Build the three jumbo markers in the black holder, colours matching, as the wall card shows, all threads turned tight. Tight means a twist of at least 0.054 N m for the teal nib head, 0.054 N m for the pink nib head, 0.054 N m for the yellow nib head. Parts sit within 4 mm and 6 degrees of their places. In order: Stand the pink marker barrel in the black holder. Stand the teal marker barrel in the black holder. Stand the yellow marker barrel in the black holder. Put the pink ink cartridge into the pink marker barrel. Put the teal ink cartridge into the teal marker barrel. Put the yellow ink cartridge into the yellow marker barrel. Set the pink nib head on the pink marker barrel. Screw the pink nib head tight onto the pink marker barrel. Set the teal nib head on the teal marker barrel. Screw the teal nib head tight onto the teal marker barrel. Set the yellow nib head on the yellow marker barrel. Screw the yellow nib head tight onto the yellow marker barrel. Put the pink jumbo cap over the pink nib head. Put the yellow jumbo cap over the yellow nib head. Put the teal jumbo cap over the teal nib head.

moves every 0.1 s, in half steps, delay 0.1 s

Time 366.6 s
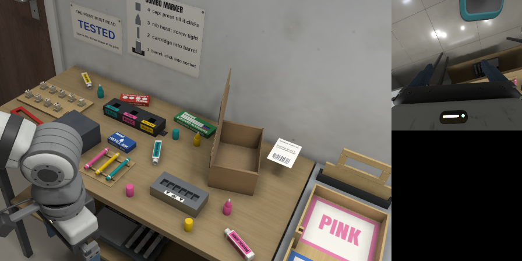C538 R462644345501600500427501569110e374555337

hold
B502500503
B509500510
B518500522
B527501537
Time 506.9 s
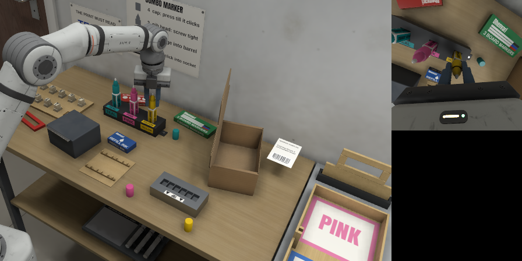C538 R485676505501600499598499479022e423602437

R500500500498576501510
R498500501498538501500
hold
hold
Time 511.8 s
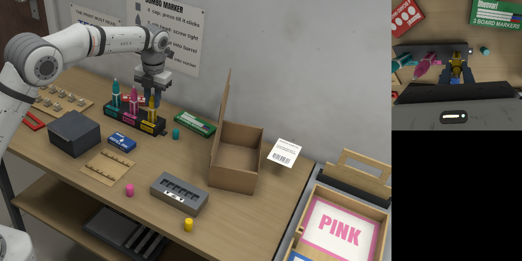C538 R485676505500600498586499449022e423603438

R500498500
hold
R500498500502500499516
hold
hold
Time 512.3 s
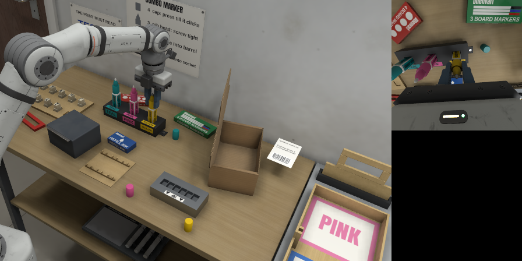C538 R485676505500600499585500447023e423603437

hold
R500500500
hold
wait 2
R500488500
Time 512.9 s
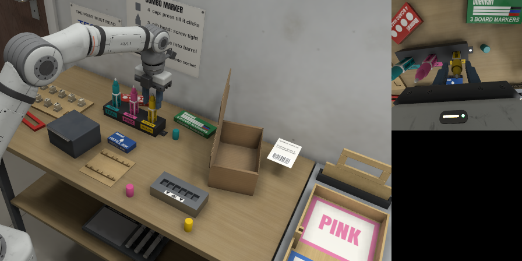C538 R485676505500600499585500447038e423602437

R500472500
R499452498
R497440490500502500504
R495444464
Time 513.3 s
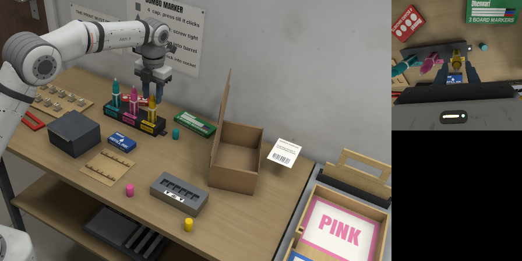C538 R485667504500600499585500447038e422601436

R493456432500504500500
R488476400500506500500
R486494382500508500500
R484510374500510500500
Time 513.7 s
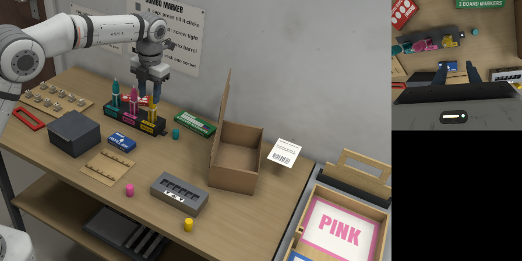C538 R482662486500600500583500444042e415591423

R484518374500510500500
R485528378500510500500
R485534380500510500500
R486542382500510500500
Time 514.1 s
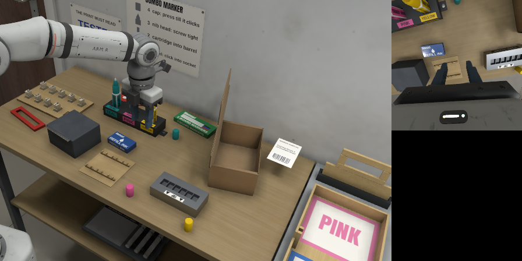C538 R479667461500600500578500438042e406583408

R486548384500510500500
R487556388498510501500
R488562398498510501500
R489564418
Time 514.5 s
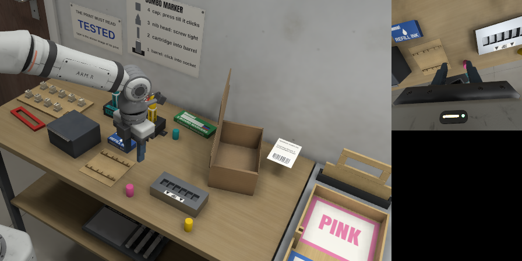C538 R476679438500600500574500432042e401581399

R493562442499504498500
R496550468
R499534488
R499516498
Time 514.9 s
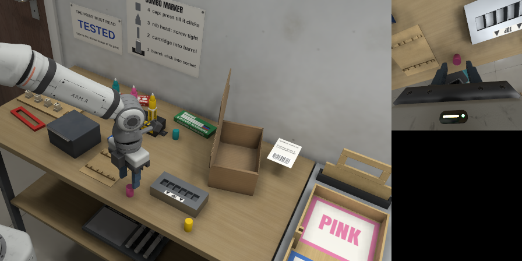C538 R475689430501600500572500431042e402581398

R500506500
hold
hold
R500510500
R500520500
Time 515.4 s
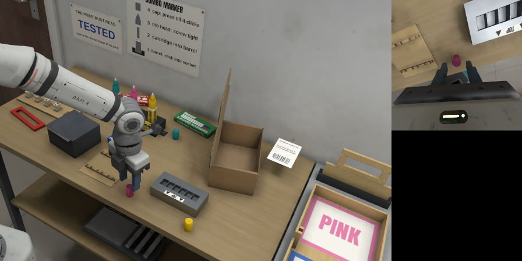C538 R475690430501600500572499431042e403581398

R501532502
R501534502
R500532500
R499524498
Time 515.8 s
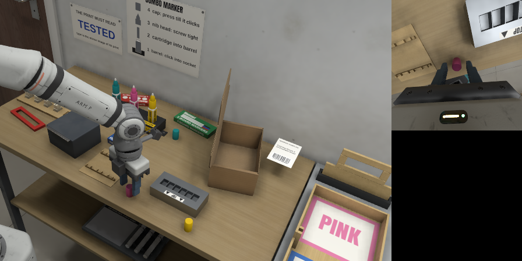C538 R475696430501600500572499431042e407582400

R500512500
hold
hold
R500500500500500500460
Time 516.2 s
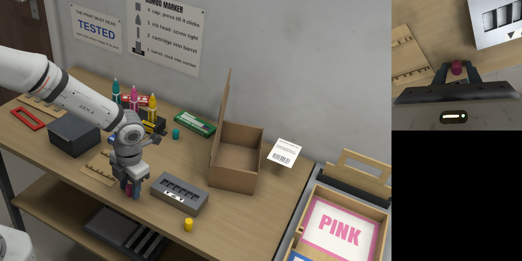C538 R475699430501600500572499431042e408583401

R500500500500500500460
R500500500500500500460
R500498500500500500460
hold
hold
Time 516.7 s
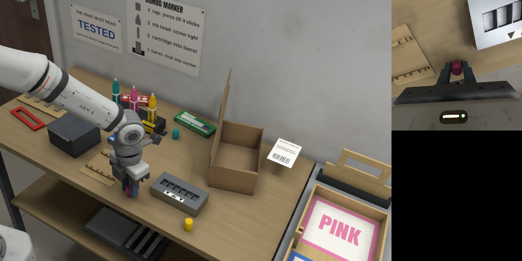C538 R475699430501600500572500431022e408582401

hold
hold
R500486500
R501470502
R499452511
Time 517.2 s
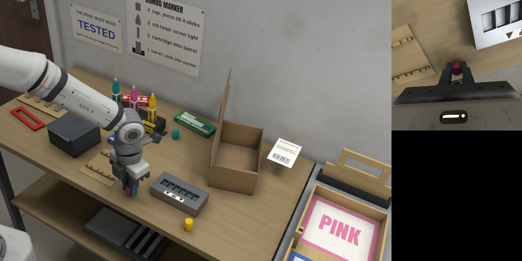C538 R475695430501600500572499431021e406582400

R498444525500496500500
R495438559500490500500
R493440591500486500500
R490444614501482502500
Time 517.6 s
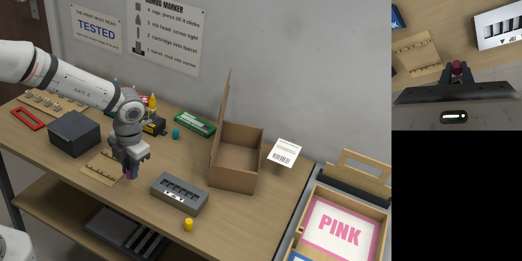C538 R474684441501600500576499435021e402581401

R490446622501478502500
R491446624501476502500
R490448627500474500500
R490450627502474499500
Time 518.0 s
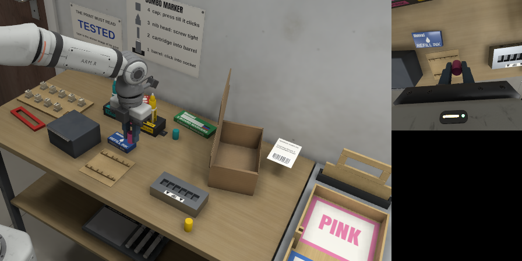C538 R472673466500600499586499449021e405584410

R490450627502474499500
R491450624502474501500
R491452624501476502500
R490456620500478500500
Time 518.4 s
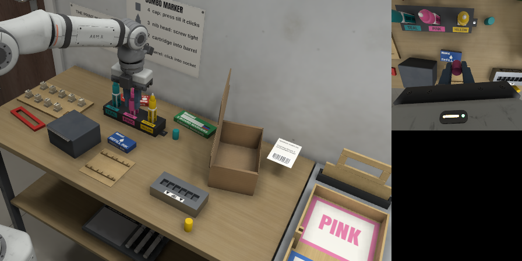C538 R471662492500600500594500465021e410589423

R490462612500482500500
R494476595502486499500
R496490573502492499500
R497508542502496499500
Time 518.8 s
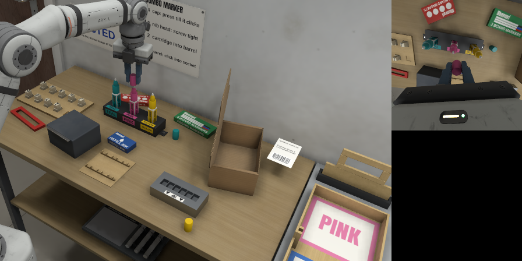C538 R469657512501600500597499475021e414598437

R498520517
R501518502
hold
hold
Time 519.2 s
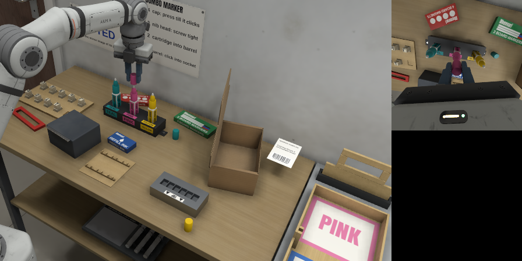C538 R469660515501600500597499476021e414599439

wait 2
R499502498
R499508498
R500518500
R500526500
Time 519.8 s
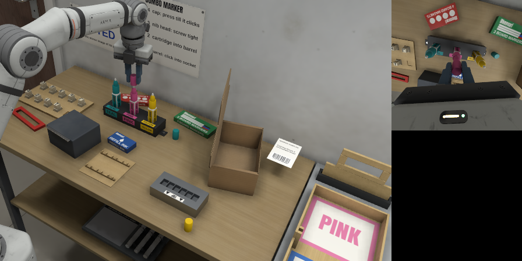C538 R469662514501600500597499476021e414599439

R500530500
R500528500
R500526500
R500522500
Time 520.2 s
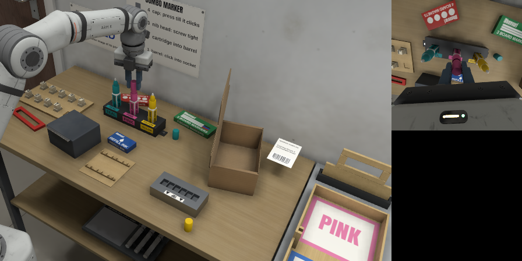C538 R469668514501600500597500476021e415599439

R500520500
R500520500
R500524500
R502526499
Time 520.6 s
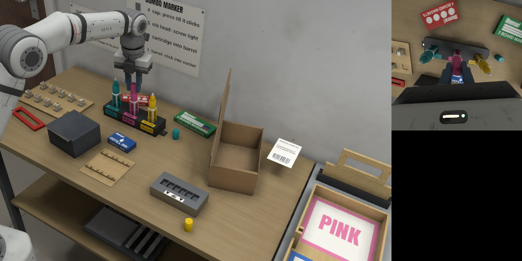C538 R469669514501600501597499476021e415599439

hold
hold
R502518501
R501510502
R500502500
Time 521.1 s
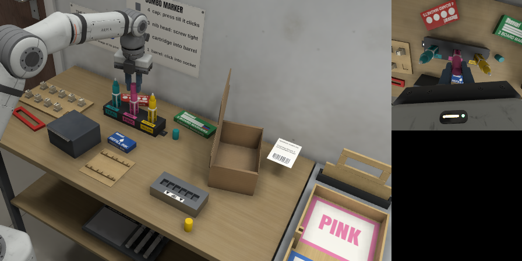C538 R469669514501600501597500476021e415599439

R500498500
R502496499
hold
hold
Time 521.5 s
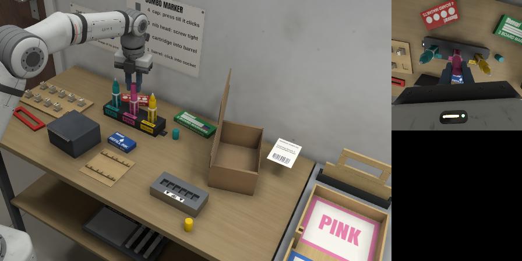C538 R469669514500600500597500476021e415599439

hold
R500496500500498500517
hold
hold
hold
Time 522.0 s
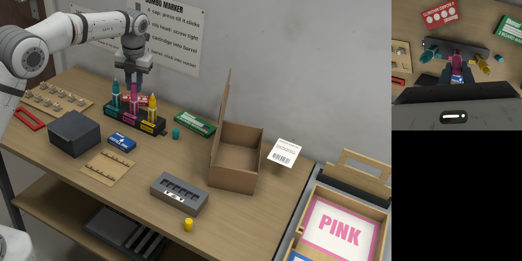C538 R469668515500600500597500476032e415599439

hold
hold
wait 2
R500488500
R499474498
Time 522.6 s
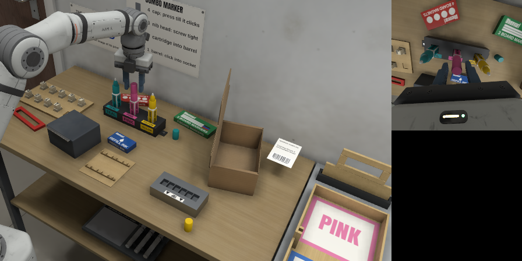C538 R469668515500600500597500477038e415599439

R498464486500502500500
R499464465500506500504
R501474434500510500500
R506488403500512500500
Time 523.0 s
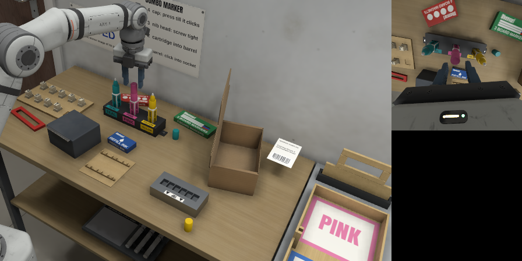C538 R469661508500600500596500473039e413595433

R512500381500516500500
R518504371500520500500
R526508369498524501500
R531508372498526501500
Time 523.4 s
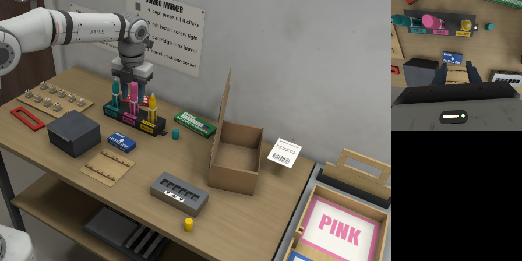C538 R472662482500600501592500460042e408586417

R538510375498526501500
R542510375500528500500
R546512376499528498500
R549514378498528499500
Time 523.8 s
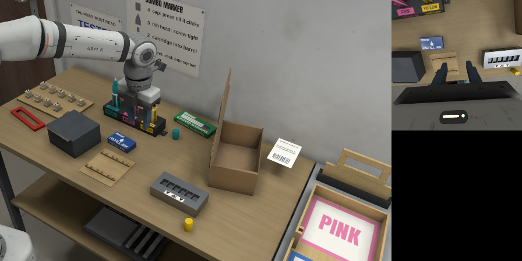C538 R482664453501600501581500441042e405583406

R553514379498528501500
R560514381498528501500
R565514384499528498500
R566514388499526498500
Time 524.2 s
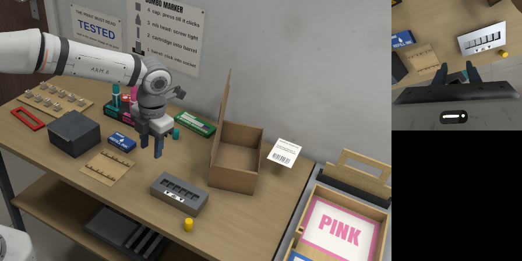C538 R493667429501600501567500426042e408583399

R573516390498524501500
R578518395498522501500
R581522407498520501500
R578524420499516498500
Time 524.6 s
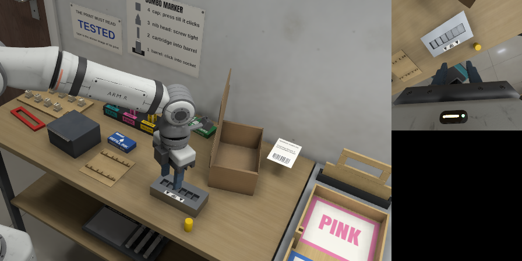C538 R507671410500600500556500417042e419586395

R563536447499510498500
R540548471498506499500
R518564489
R505574497
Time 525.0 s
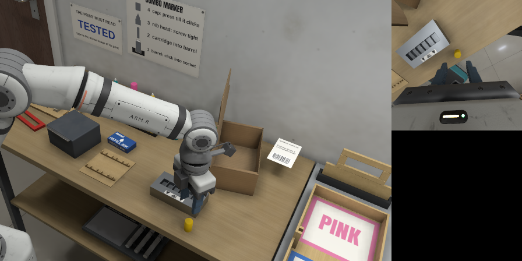C538 R516680402500600499552499415042e428591393

R500562500
R499542502
R500520500
hold
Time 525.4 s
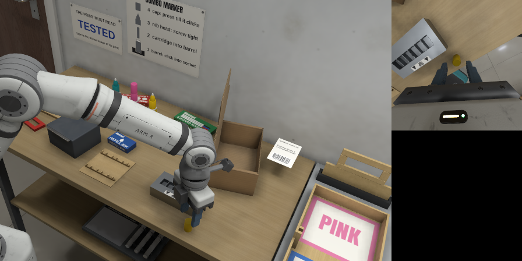C538 R516690402501600499552499415042e432593394

hold
hold
R500508500
R500520500
R500532500
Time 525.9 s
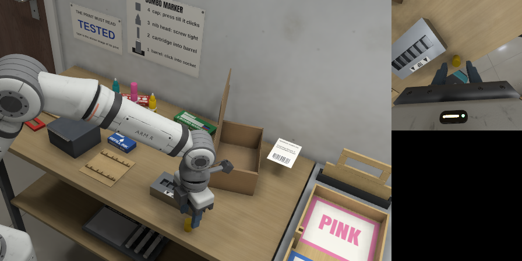C538 R516691402501600499552499415042e432593394

R501536502
R500532500
R500524500
hold
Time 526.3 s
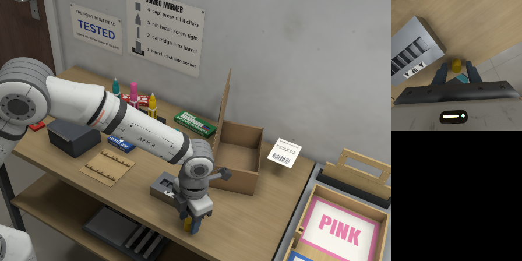C538 R516698402501600499552499415042e435595394

hold
hold
R500500500502500499460
R500500500502500499460
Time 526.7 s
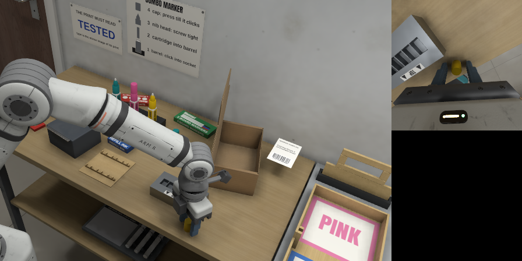C538 R516699402501600500552499415039e435595394

R500500500500500500461
hold
hold
hold
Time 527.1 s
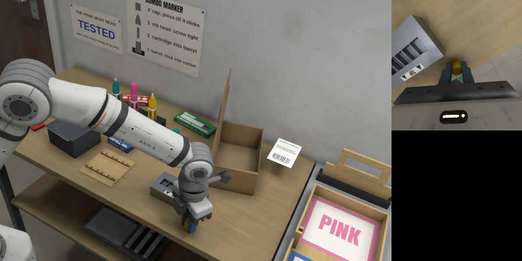C538 R516699402501600500552499415021e435595394

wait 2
R500486500
R500470500
R500442500
R498422501
R493410504
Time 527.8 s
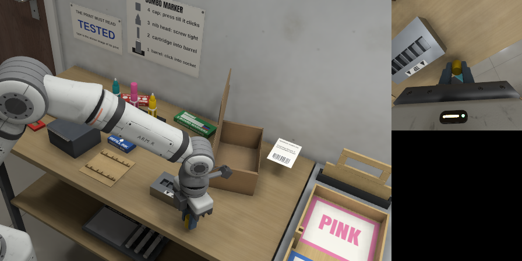C538 R516691402501600500552499415021e431592394

R484412510
R467420531
R446430555
R434438579501494502500
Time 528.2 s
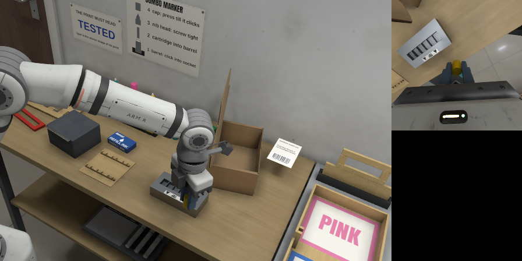C538 R511673406501600500552499415021e421587395

R431446594501488502500
R436452605501480502500
R442458610500474500500
R449462614500470500500
